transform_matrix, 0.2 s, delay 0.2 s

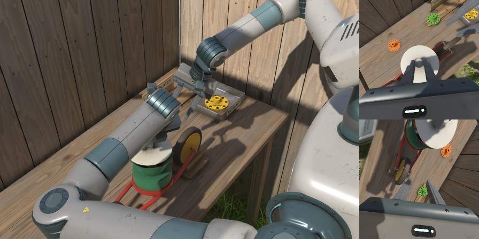R 595 -292 241, 38 11 -92, 89 23 39, 50. L 584 -107 250, 39 -26 -88, -56 -83 -1, 28. Base. Camera 44 583 1087, 40 -64 -65, -85 -53 0
right matrix: -0.250 0.893 0.375 0.595 0.968 0.226 0.108 -0.292 0.012 0.390 -0.921 0.241; gripper: 0.050
left matrix: 0.730 -0.558 0.394 0.584 -0.495 -0.830 -0.257 -0.107 0.471 -0.007 -0.882 0.250; gripper: 0.028
base: 0.000 0.000 0.000

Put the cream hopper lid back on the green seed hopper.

right matrix: -0.250 0.893 0.375 0.595 0.968 0.226 0.107 -0.290 0.011 0.390 -0.921 0.241
left matrix: 0.728 -0.564 0.390 0.581 -0.499 -0.826 -0.261 -0.111 0.469 -0.004 -0.883 0.232; gripper: 0.000
